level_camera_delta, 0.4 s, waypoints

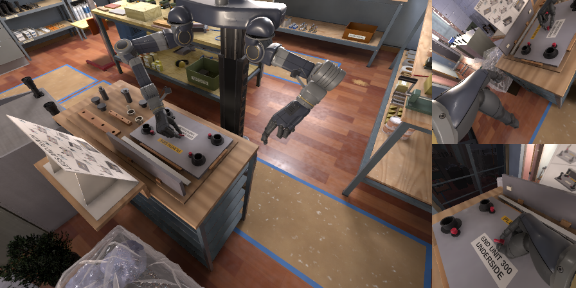R -203 700 690, 61 79 -7, -12 0 -99, 4, tips 15 31 125, 16 57 126, 7 44 66, -10 41 59, -21 40 54. L 203 537 518, 0 100 0, 92 0 40, 96, tips 15 12 123, 23 -106 124, 6 -106 125, -10 -40 66, -22 -39 60. Base. Camera 1605, -3 75 67, 100 4 0

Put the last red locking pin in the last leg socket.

R498471507501501506496t500506499i501494498m500500501r500500500l501500500 L500500500t500500500i500500500r500500500l501501500 B500500500
